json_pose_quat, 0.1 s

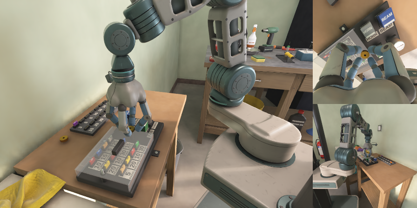R 375 262 72, 0 0 -100, -76 -65 0, 31, tips 0 -25 158, 24 0 157, 0 25 158, -25 0 157. Base. Camera 20 482 387, 63 -60 -50, -69 -72 -2
{"arm": {"position": [0.375, 0.262, 0.072], "rotation": [0.002, 0.908, -0.419, -0.001], "gripper": 0.031, "thumb": [0.000, -0.025, 0.158], "index": [0.024, 0.000, 0.157], "middle": [0.000, 0.025, 0.158], "ring": [-0.025, 0.000, 0.157]}, "base": [0.000, 0.000, 0.000]}

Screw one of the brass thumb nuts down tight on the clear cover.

{"arm": {"position": [0.375, 0.262, 0.069], "rotation": [0.002, 0.932, -0.363, 0.000], "gripper": 0.030, "thumb": [0.000, -0.024, 0.157]}}
